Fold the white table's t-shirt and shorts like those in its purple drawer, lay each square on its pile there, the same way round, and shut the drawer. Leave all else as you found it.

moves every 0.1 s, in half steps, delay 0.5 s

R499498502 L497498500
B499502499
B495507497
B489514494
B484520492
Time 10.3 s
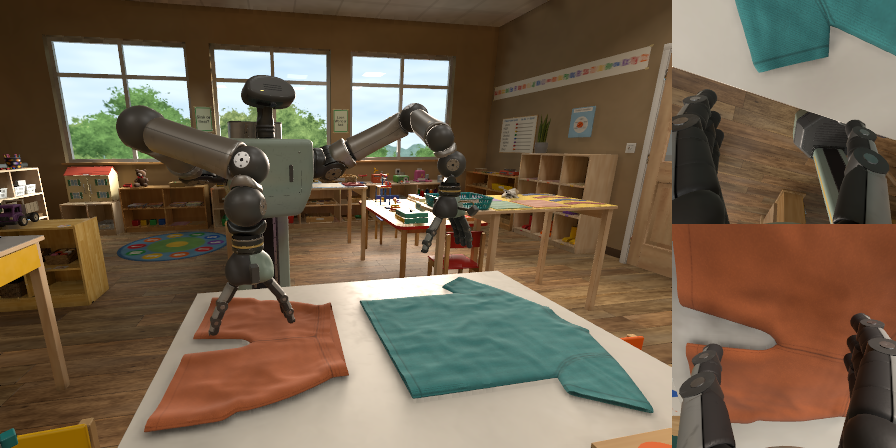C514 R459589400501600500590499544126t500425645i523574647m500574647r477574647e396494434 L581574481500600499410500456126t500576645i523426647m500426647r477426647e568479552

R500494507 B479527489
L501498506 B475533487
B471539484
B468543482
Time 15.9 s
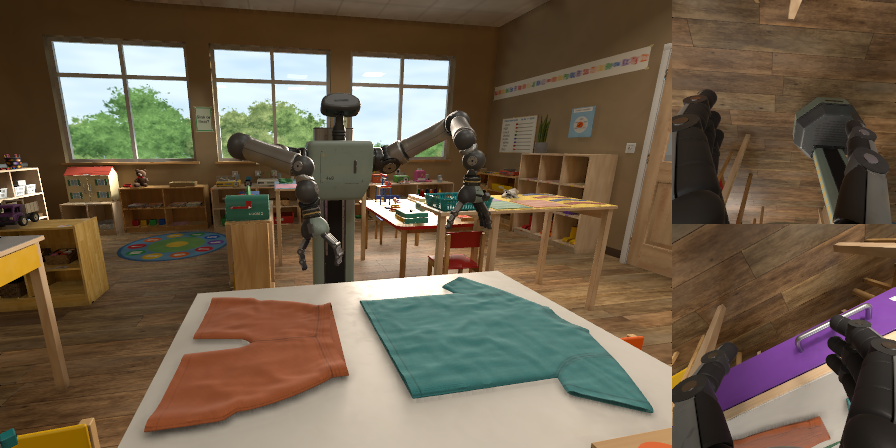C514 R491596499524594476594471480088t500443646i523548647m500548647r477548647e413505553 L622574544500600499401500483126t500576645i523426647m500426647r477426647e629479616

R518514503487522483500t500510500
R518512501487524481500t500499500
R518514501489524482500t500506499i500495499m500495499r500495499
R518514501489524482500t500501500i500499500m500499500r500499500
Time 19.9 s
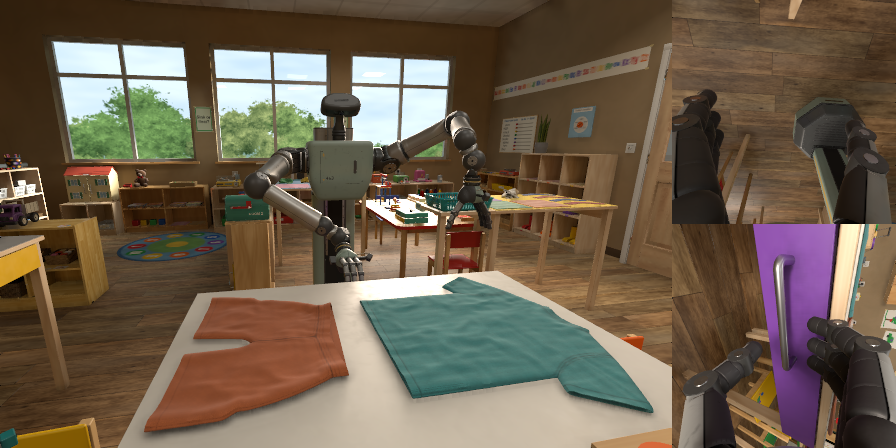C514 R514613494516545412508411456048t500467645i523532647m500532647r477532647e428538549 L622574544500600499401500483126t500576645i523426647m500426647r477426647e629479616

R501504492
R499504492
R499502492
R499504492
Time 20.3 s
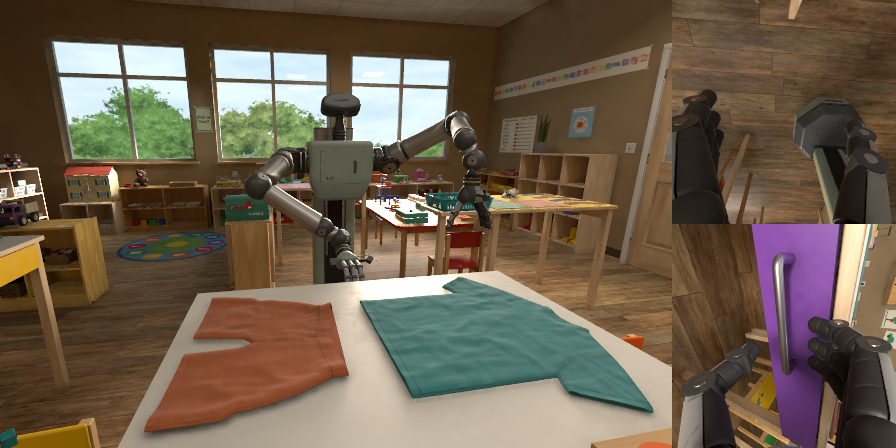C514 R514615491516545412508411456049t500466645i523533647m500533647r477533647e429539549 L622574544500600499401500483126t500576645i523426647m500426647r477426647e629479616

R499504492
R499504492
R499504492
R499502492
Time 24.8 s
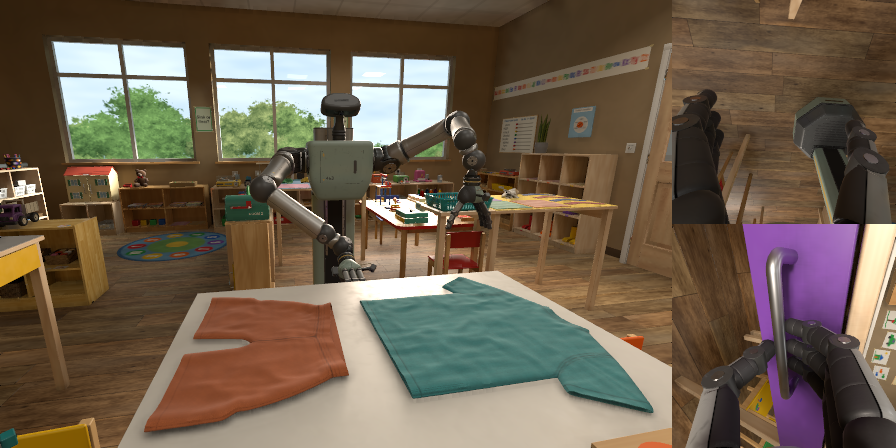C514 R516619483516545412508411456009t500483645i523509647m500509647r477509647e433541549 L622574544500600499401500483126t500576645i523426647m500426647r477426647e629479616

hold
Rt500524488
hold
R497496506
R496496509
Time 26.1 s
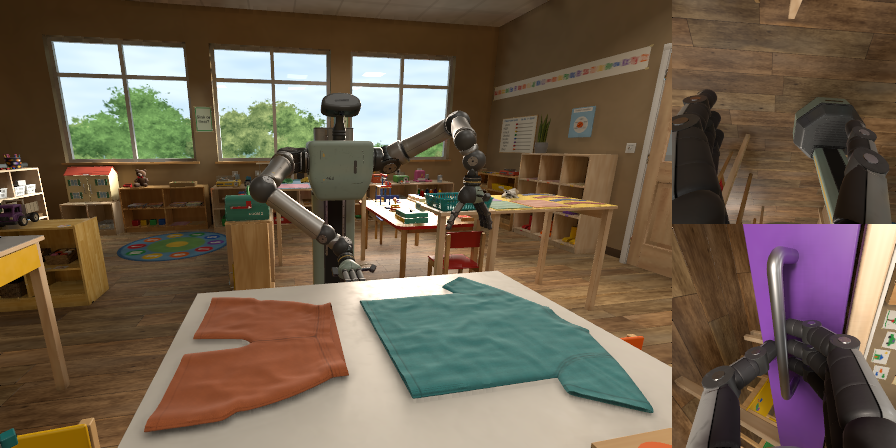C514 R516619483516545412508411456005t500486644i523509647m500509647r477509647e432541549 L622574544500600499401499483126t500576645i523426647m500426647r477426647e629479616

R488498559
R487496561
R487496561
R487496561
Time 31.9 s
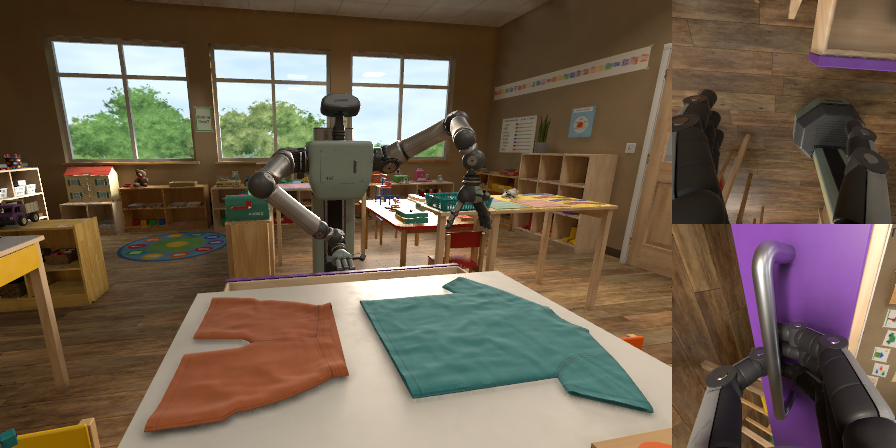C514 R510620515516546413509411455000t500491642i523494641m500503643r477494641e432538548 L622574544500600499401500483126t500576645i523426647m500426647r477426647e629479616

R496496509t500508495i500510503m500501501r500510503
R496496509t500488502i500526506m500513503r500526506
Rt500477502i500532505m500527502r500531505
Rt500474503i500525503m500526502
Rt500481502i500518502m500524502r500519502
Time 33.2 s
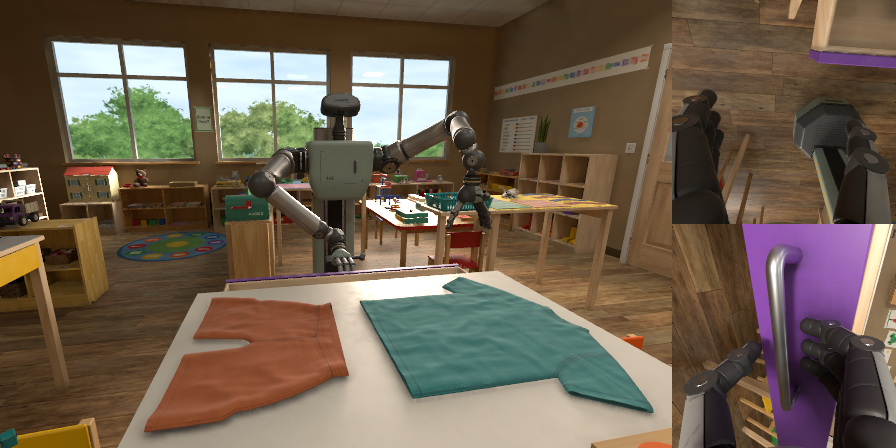C514 R510621517517547413509412454046t500466645i523530645m500530645r477529645e432537548 L622574544500600499401500483126t500576645i523426647m500426647r477426647e629479616

R493474517m500511502r500511502
R492472533i500505501m500507501r500507501
R490474547500500500500i500495500m500496501r500497501
R489476549i500490500m500489500r500490500
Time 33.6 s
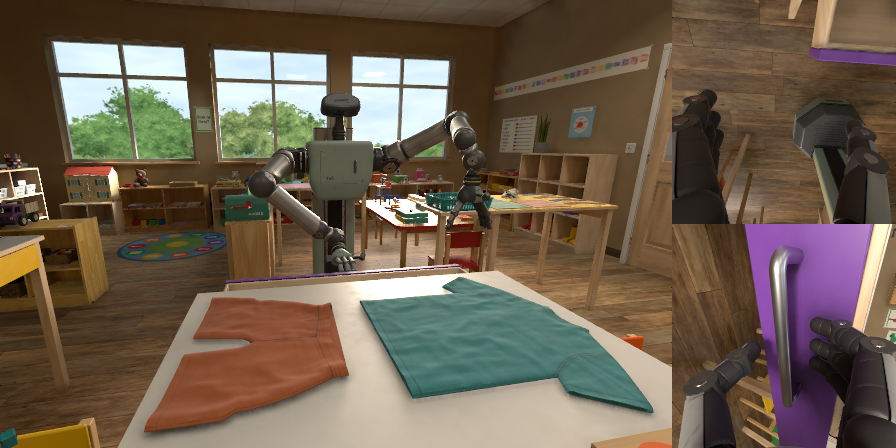C514 R510621517517546413509411454051t500466645i523535645m500535645r477535645e433537548 L622574544500600499401500483126t500576645i523426647m500426647r477426647e629479616

R491480539i500490499m500489499r500489499
R494488521m500492499r500491499
hold
R498500502
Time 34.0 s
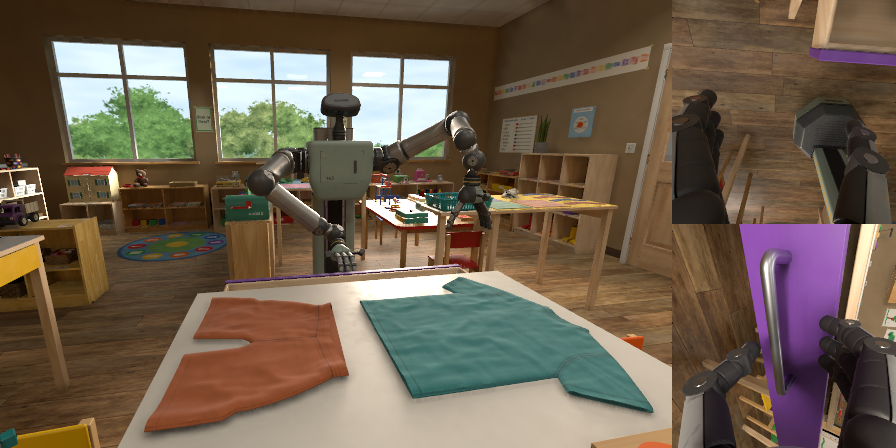C514 R509616522516546413509411455062t500466645i523544647m500546647r477546647e432534547 L622574544500600499401500483126t500576645i523426647m500426647r477426647e629479616

Ri500499500
R498498502 L498496502
R498488502e498494502 L498486502e497490495
R498472502e496478501 L498472502e499474496
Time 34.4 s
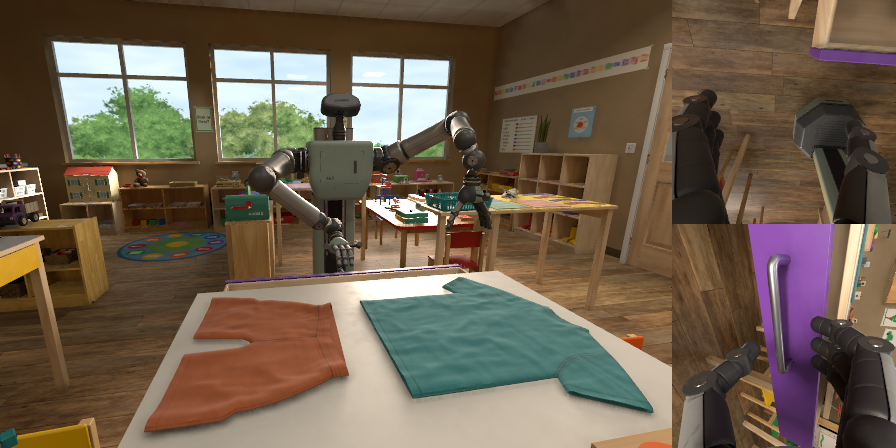C514 R508612529516546413509411455051t500466645i523534647m500534647r477535647e433532547 L622574544500600499401500483126t500576645i523426647m500426647r477426647e629479616

R498458502e496464501 L498458502e499462496
R498448502e491462503 L497448504e497456495
R498450502e489464502 L498448502e494456497
R498460502e496466501 L498456502e497462495
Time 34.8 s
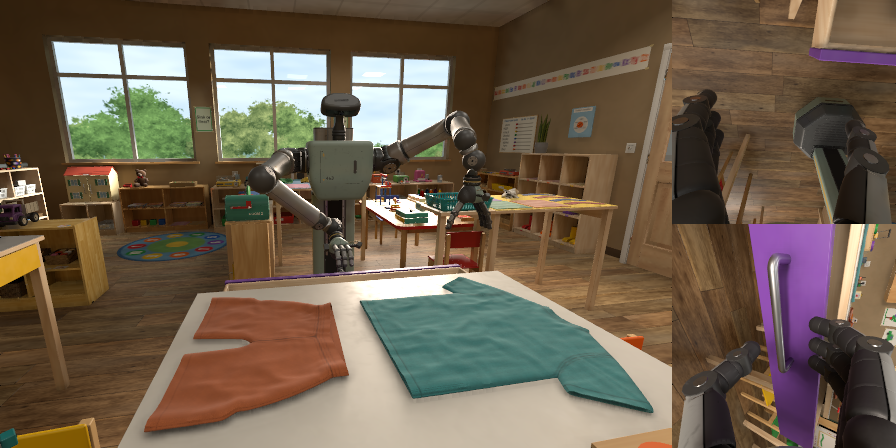C514 R507612529516546413509411455050t500466645i523533647m500534647r477533647e433532547 L622573544500600499401499483126t500576645i523426647m500426647r477426647e629478616

R500464500e500466500 L498462502e499464494
R500460500e500464500 L500460502e499462494
R498458502e498462500 L500458502e497460495
R497460504e498464502 L498460502e497462495
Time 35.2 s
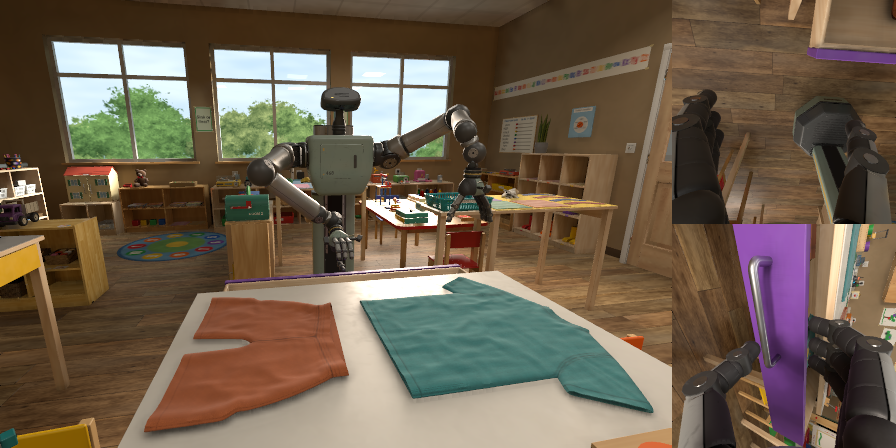C514 R507601529516546413509411455050t500466645i523533647m500534647r477533647e431523547 L622563544500600499401499483126t500576645i523426647m500426647r477426647e629469616

R498462502e500466502 L496460501e497464493
R498466502e502466500 L498464502e499466494
R498476502e508470499 L498476502e501472492
R498492502
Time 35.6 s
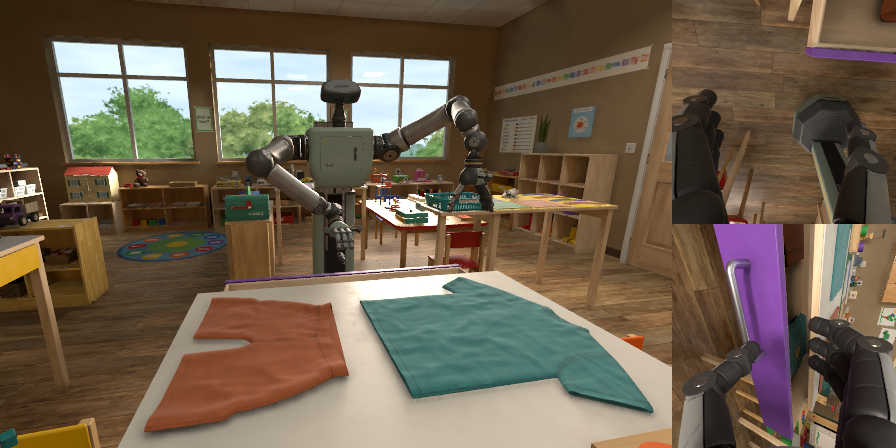C514 R507593529516546413509411455050t500466645i523533647m500534647r477533647e431514547 L622554544500600499401499483126t500576645i523426647m500426647r477426647e629460616

hold
hold
hold
hold
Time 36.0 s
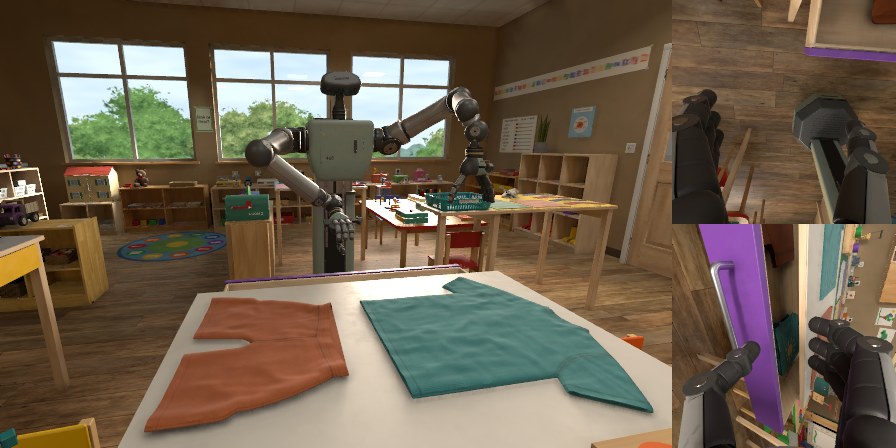C514 R507586529516546413509411455050t500466645i523533647m500534647r477533647e432506547 L622548544500600499401500483126t500576645i523426647m500426647r477426647e629453616

R492494488505490507500
R486492475510480514500
R483492473511476516500
R485492473511474516500e388546549
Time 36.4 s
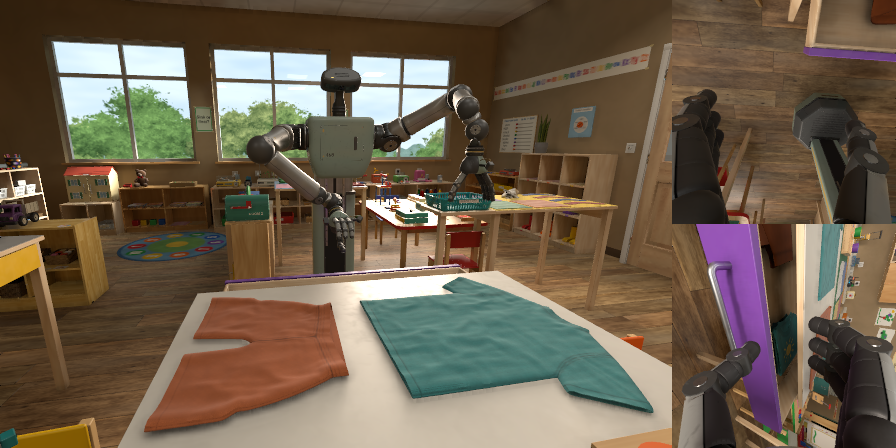C514 R507586529516546413509411455050t500466645i523533647m500534647r477533647e433506547 L622548544500600499401500483126t500576645i523426647m500426647r477426647e629453616

R485490471511474516500e396562561
R483490469511474516500e423554557
R483492469511476518500
R483492469511476518500
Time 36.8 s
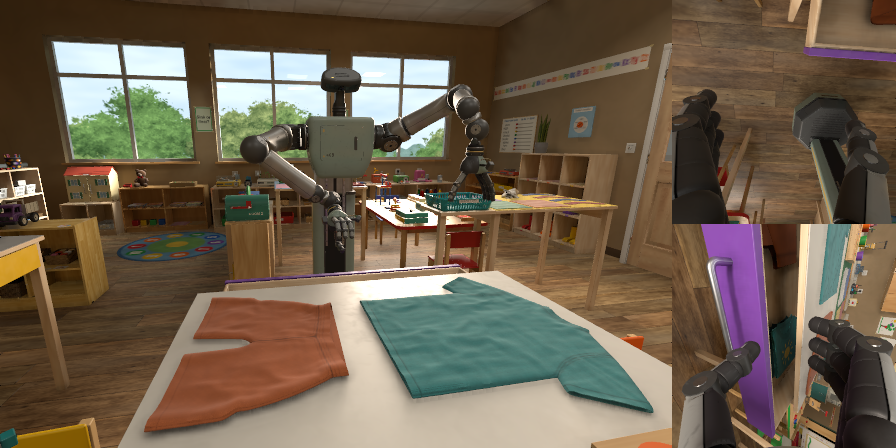C514 R506586525521551417519414452050t500466645i523533647m500534647r477533647e419508551 L622548544500600499401499483126t500576645i523426647m500426647r477426647e629453616

R483492471513476517500
R483492471513476517500 L500498502
R483490471513476519500
R483490471513476519500
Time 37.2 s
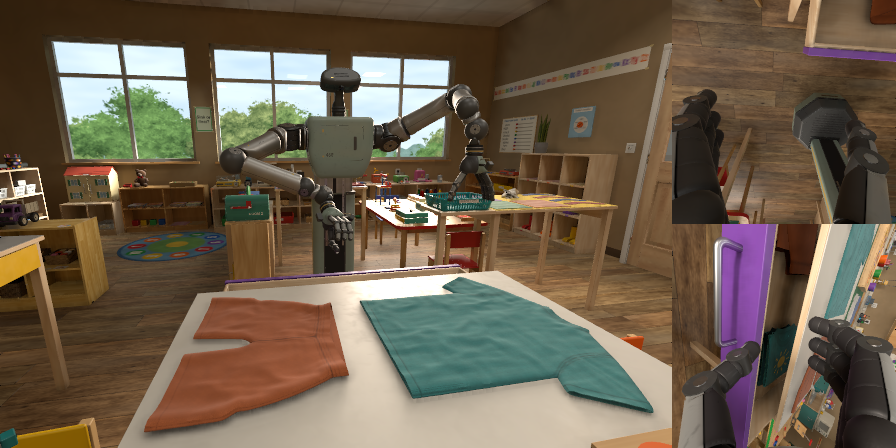C514 R503584518528562427539423450050t500466645i523533647m500534647r477533647e401518562 L622547544500600499401500483126t500576645i523426647m500426647r477426647e629453616

R485490469511476516500
R485492469511476516500
R485492469511476518500
R485490471513476519500
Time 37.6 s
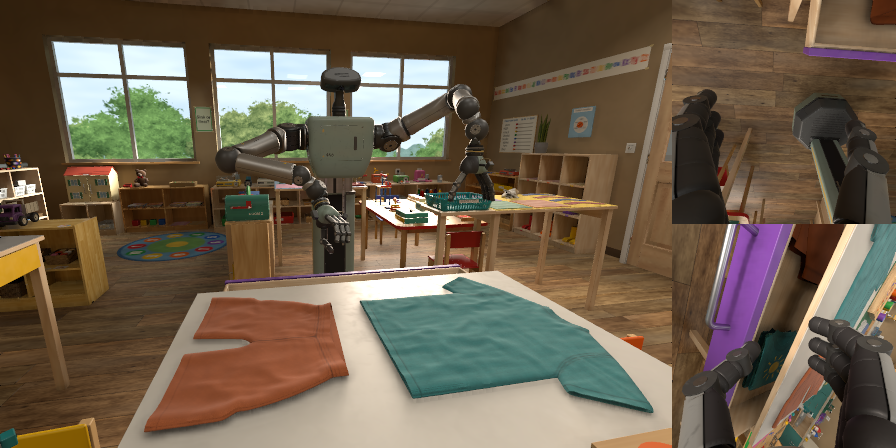C514 R499583512532572438558434453050t500466645i523533647m500534647r477533647e400513561 L622548544500600499401500483126t500576645i523426647m500426647r477426647e629453616

R485490471513476519500
R487490469511476516500
R485492469511476516500
R485492471511476518500
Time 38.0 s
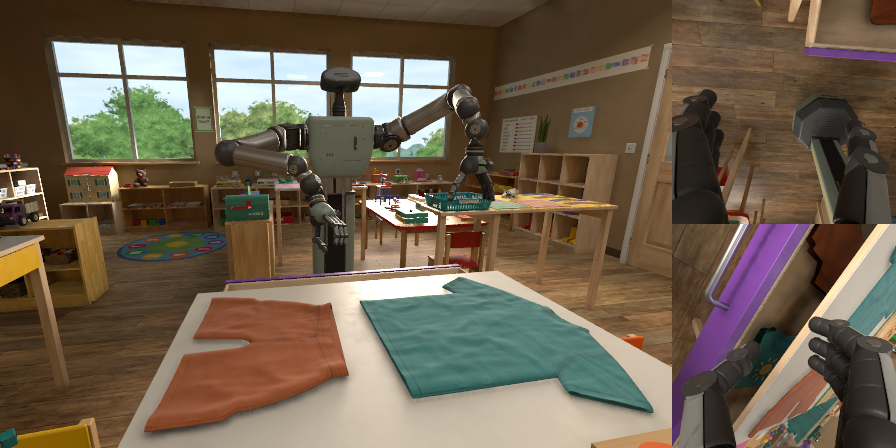C514 R496582504532582453576448461050t500466645i523533647m500534647r477533647e401507559 L622547544500600499401500483126t500576645i523426647m500426647r477426647e629453616

R485490469511476518500
R485490469513476519500e557470474
R485492469513476519500e563468475
R487492471511476516500
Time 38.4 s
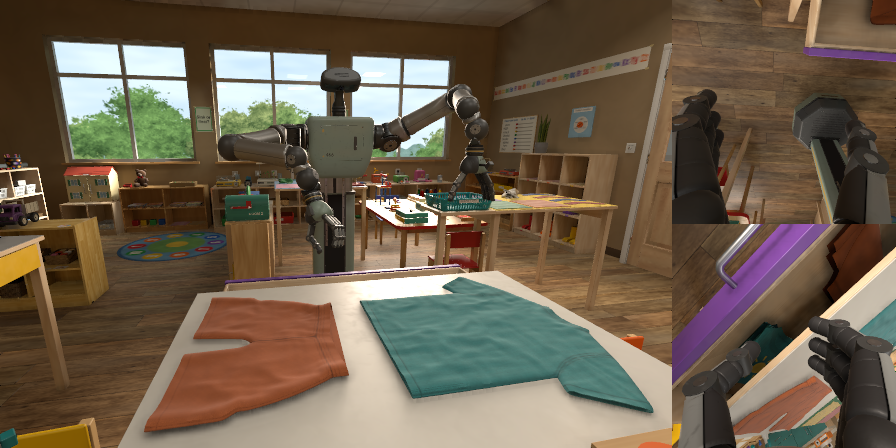C514 R493581498529589465587460471050t500466645i523533647m500534647r477533647e407502555 L622547544500600499401500483126t500576645i523426647m500426647r477426647e629453616

R487492471511476516500
R487494471511476518500e581470480
R487490471511476518500e592468484
R485490471511478518500e605472490
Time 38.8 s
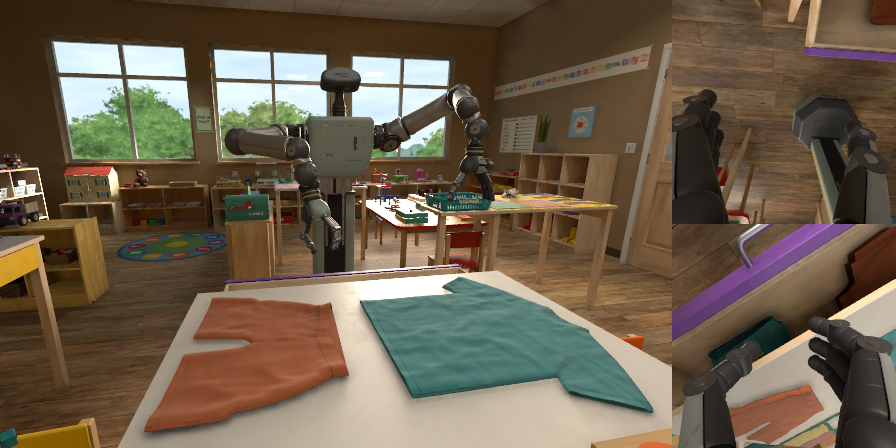C514 R490579491521596480596476487050t500466645i523533647m500534647r477533647e418496550 L622547544500600499401500483126t500576645i523426647m500426647r477426647e629452616

R485492471511478518500e621482495
R487492471509478516500e631498505
R493490482505486509500
R497494495
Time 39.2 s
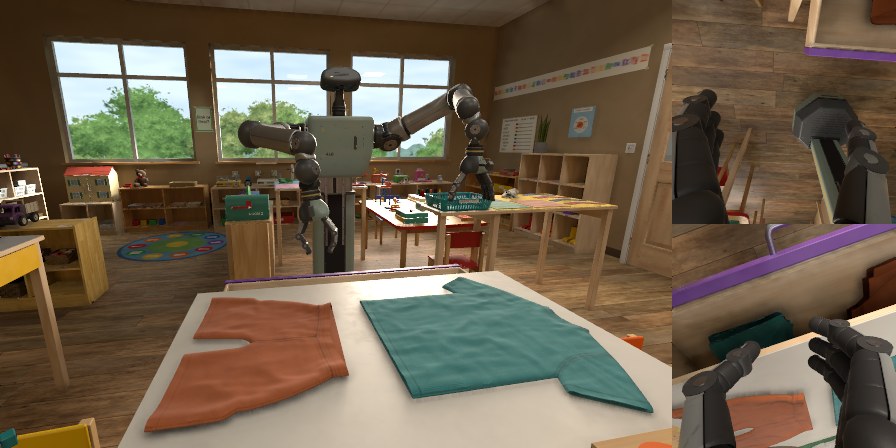C514 R487578484511599492599489504050t500466645i523533647m500534647r477533647e434490546 L622548544500600499401500483126t500576645i523426647m500426647r477426647e629453616

R493498503500500502500
hold
hold
hold
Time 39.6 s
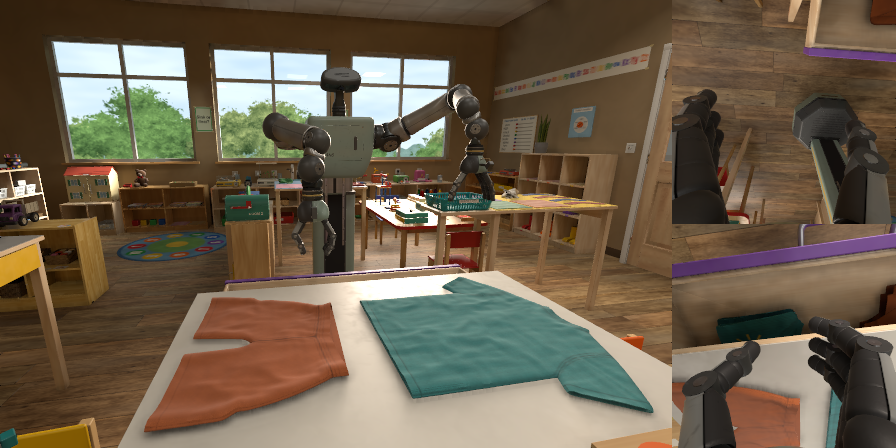C514 R485577478501600500598499518050t500466645i523533647m500534647r477533647e455487546 L622548544500600499401500483126t500576645i523426647m500426647r477426647e629452616

hold
R499500508
R496500509
hold
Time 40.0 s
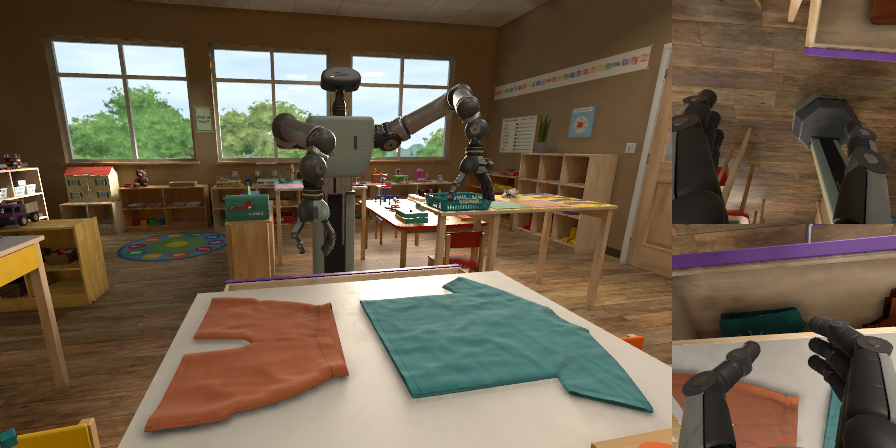C514 R484577478500600500598500519050t500466645i523533647m500534647r477533647e457487546 L622547544500600499401500483126t500576645i523426647m500426647r477426647e629452616

hold
hold
hold
L499496504
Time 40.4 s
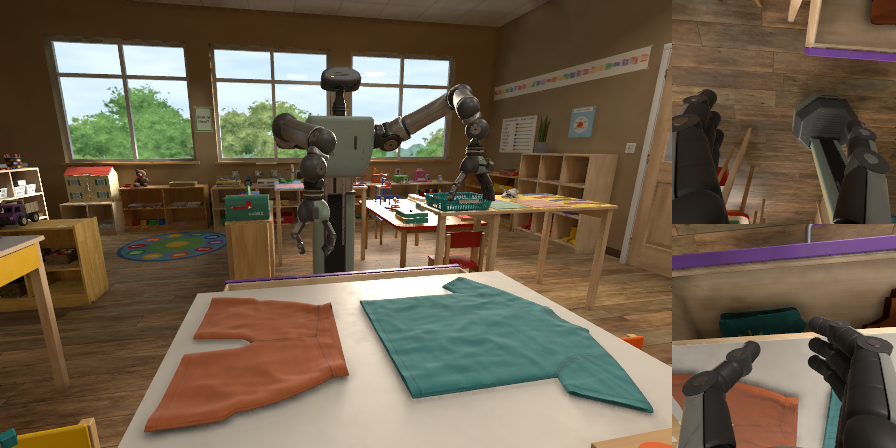C514 R485577479500600500598500519050t500466645i523533647m500534647r477533647e456487546 L622548544500600499401500483126t500576645i523426647m500426647r477426647e629452616

L503494505498496500500
L511494506498492500500
L521492510498486500500
L526490513496482499500
L533488518496478499500e506498521
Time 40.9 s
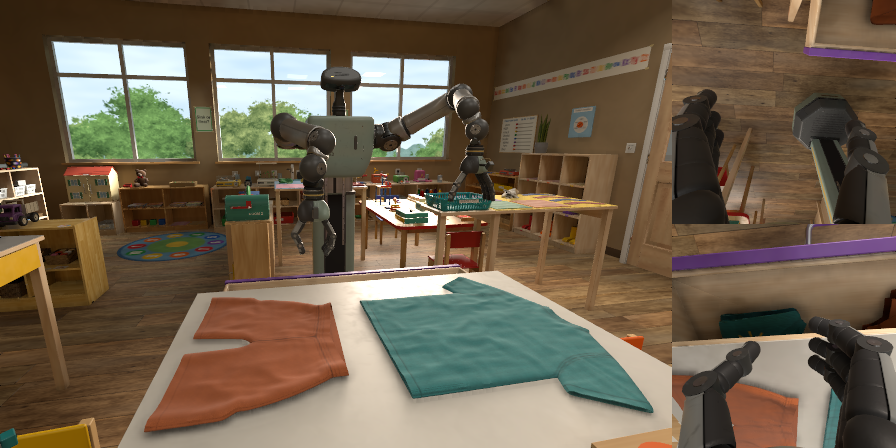C514 R485577479500600500598500518050t500466645i523533647m500534647r477533647e455487546 L622547544500600499401500483126t500576645i523426647m500426647r477426647e630452616

L539488523496474499500e508498526
L542486524494468501500e513502531
L546488528493464503500e516504535
L549490533493462503500e517506540
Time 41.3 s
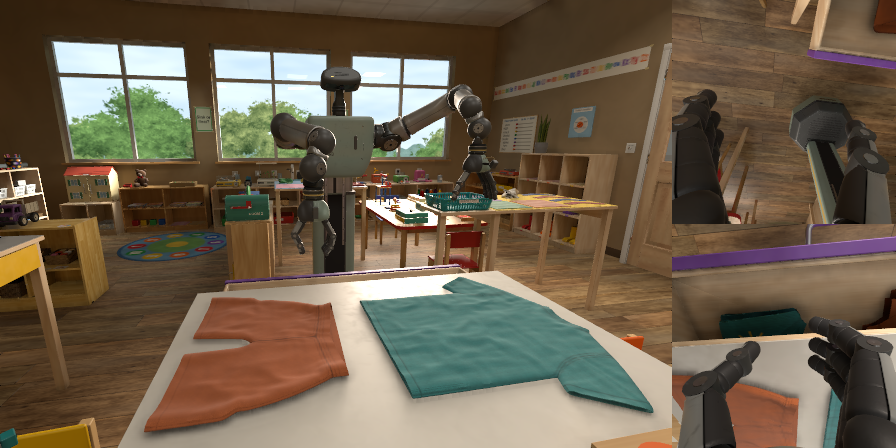C514 R485577479500600500598500518050t500466645i523533647m500534647r477533647e455487546 L627546546500600497404499472126t500576645i523426647m500426647r477426647e632453620

L551494535493458505500e519510544
L548498537493454507500e520516546
L546502541492452509500e520522548
L543508544492450511500e520526550
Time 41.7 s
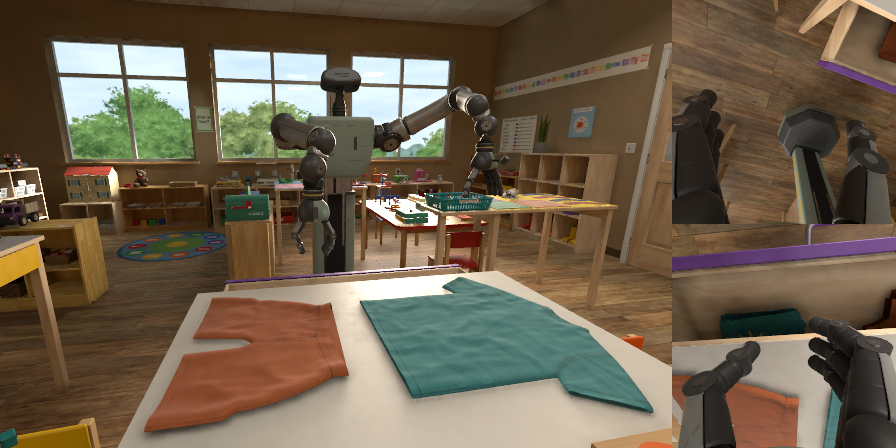C514 R485577479500600500598500518050t500466645i523533647m500534647r477533647e455487546 L638544551499600493414495449126t500576645i523426647m500426647r477426647e635453628

L537516543494448513500e520532550
L529524542495446515500e520540548
L520532538495446517500e519546544
L510540534496446522500e518556546
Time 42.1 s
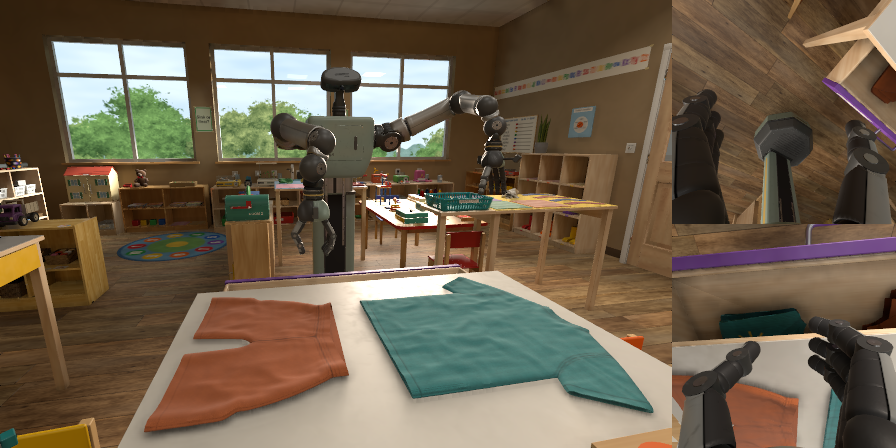C514 R485577479500600500598500518050t500466645i523533647m500534647r477533647e455487546 L649544559496599486438487423126t500576645i523426647m500426647r477426647e640457640

L497546526495448526500e516562537
L484554520497446528500e513568531
L472558509501448531500e512572524
R497498504 L456562498502450535500e510580514
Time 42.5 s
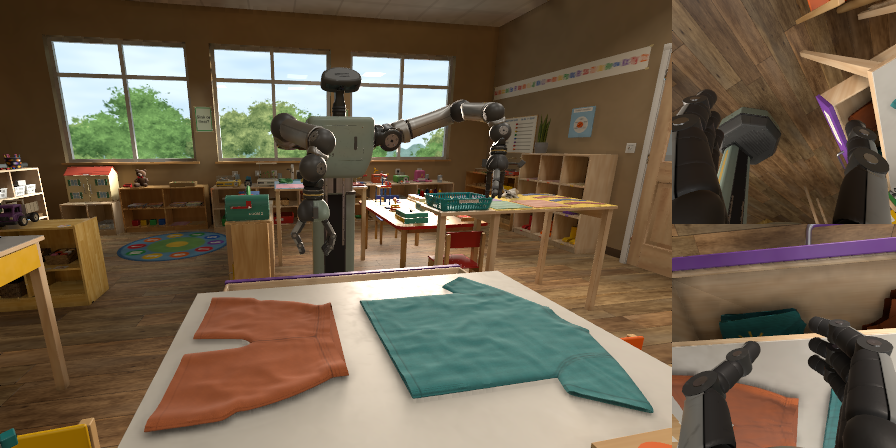C514 R485577479500600500598500518050t500466645i523533647m500534647r477533647e455487546 L654550566491598480471478407126t500576645i523426647m500426647r477426647e644466653

L442566486503454539500
L425566475506456544500e502598486
L409568466510458548500e496600477
L389560448511464551500e492602456
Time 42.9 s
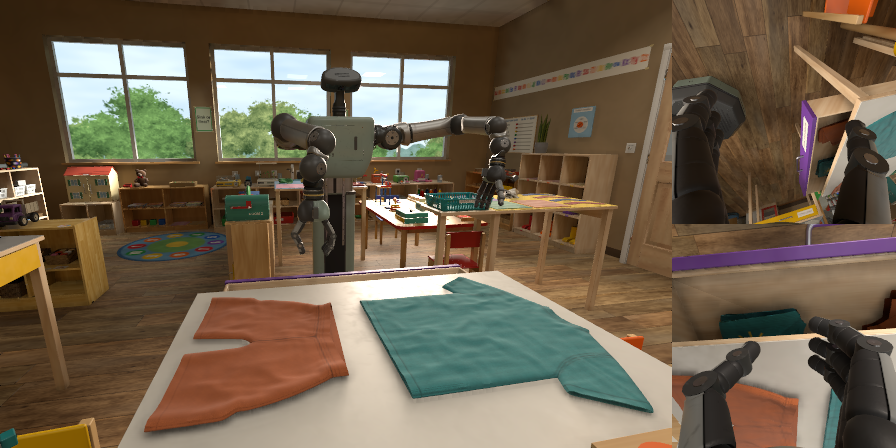C514 R485577479500600500598500518050t500466645i523533647m500534647r477533647e455487546 L652561569480594473515475404126t500576645i523426647m500426647r477426647e648482661

L375556439515470553500e484602440
L362546429519476552500e477592421
L352538427524482549500e469584409
L344526428529488544500e461572400
